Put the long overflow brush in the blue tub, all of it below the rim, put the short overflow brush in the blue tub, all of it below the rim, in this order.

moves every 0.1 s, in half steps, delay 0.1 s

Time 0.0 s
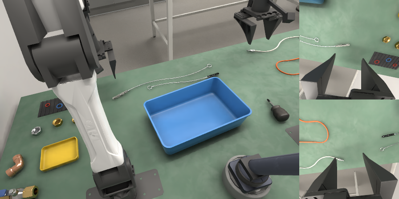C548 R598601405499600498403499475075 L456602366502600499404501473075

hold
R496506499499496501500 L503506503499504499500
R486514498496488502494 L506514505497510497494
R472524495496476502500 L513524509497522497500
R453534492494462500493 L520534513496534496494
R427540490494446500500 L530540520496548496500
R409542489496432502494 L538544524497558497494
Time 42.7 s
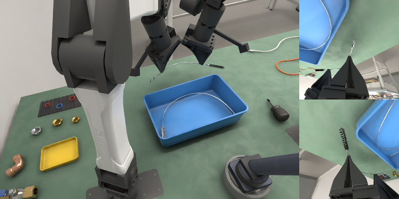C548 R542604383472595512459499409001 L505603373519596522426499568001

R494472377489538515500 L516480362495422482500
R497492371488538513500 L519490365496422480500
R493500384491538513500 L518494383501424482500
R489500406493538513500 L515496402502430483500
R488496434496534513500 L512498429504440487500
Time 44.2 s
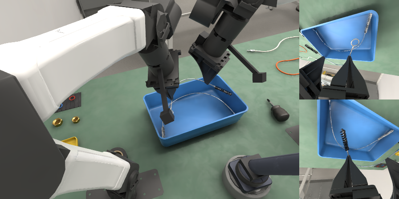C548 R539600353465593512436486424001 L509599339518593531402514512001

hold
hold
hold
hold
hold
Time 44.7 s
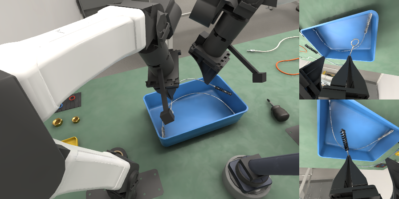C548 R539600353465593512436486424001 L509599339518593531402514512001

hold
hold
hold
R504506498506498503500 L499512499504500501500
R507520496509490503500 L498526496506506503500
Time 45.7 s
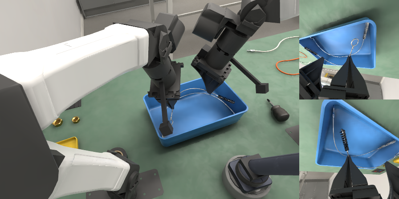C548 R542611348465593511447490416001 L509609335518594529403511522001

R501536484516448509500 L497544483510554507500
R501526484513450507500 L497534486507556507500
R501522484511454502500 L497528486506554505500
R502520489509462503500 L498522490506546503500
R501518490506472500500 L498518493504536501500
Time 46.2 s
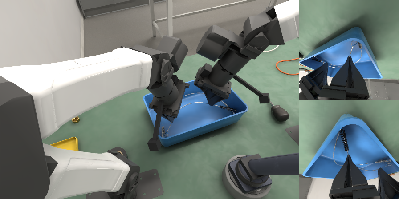C548 R544619345461592507470495405001 L508617331521594527412506547001

R501512493504480501500
R500508494
hold
hold
hold
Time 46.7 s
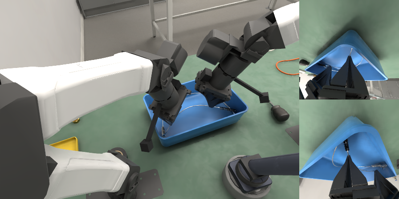C548 R544620345460591506478497402001 L507619331522594525418505557001

R501506496 L501514499499506501500
R503508497 L499524499496506504500
R503510500499496501500 L496532499493508507500
R504512501500498503500 L494534500493508507500
L493528499
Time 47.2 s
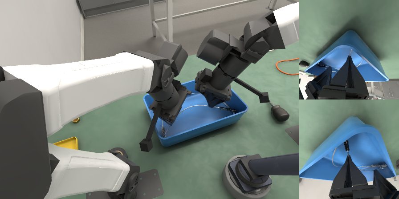C548 R544620345460591506479497402001 L507621331521595523419504558001

hold
L496514496497504503500
R501502499
hold
hold
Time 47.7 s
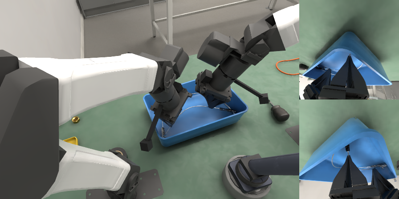C548 R544621346460591506479497402001 L507622331520595522420503560001

hold
R501502499499498501517 L494510495497502503516
hold
hold
hold
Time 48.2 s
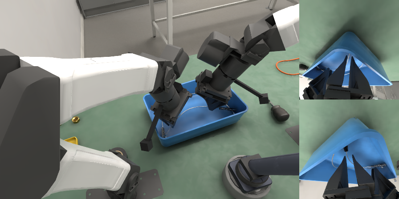C548 R544621346460591506479497402018 L507622331520595522420503560017

hold
hold
hold
hold
hold
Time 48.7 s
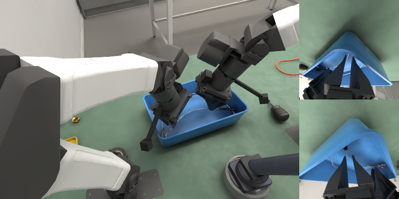C548 R544621346460591506479497402018 L507622331520595522420503560017

hold
hold
R500486500500498503503 L499494499499502501503
R497468500499498504508 L499476501503502500509
R497444500 L500446503504502498500
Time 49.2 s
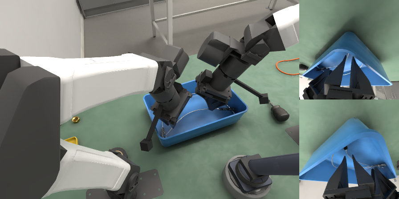C548 R544621346460591506479497402026 L507622331520595522420503560026

R499416501 L499414504507502498500
R503392508502502504500 L492388509507498498500
R513382518500510500506 L473384508503494500506
R541402530498522490500 L441410502490486507500
R567432543494536478504 L408442499479478513504
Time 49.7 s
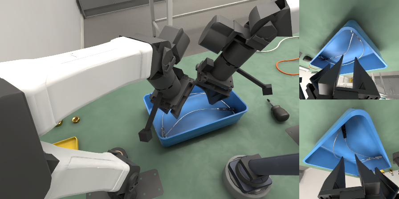C548 R542607347457590508477498403032 L507607335523593528419502558032

R590466556489546465500 L382468497471472517500
R606488563486554457504 L367486499467468515504
R609494568483556457500 L356492502467468515500
R606498568481556458503 L356490505471468514503
R601494564482552461500 L364484508475472512500
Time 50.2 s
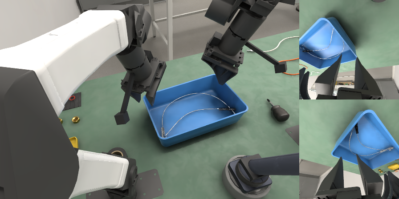C548 R555601359473596512452498412043 L485602338508598519406501535043

R593488559482548467500 L376482510478476509500
R574486547485540472500 L397482511481482509500
R558488532488530478500 L422486507483488506500
R540492516491520483500 L452490502
hold
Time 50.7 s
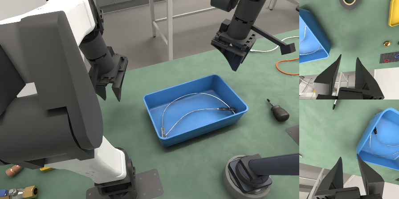C548 R568599370491599508431500428043 L465599341501600509402500517043

hold
hold
hold
hold
hold
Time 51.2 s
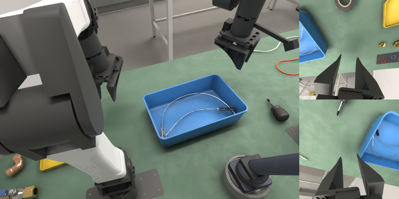C548 R571599369494600506429500429043 L463599341501600507402500518043

hold
hold
hold
hold
hold
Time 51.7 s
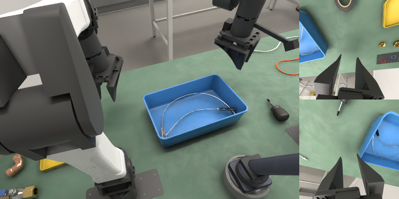C548 R571599369494600506429500429043 L463599340501600507402500518043

hold
hold
hold
hold
hold
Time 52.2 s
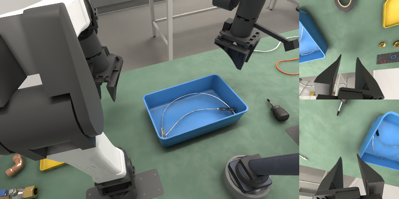C548 R571599369494600506429500429043 L463599340501600507402500518043

done
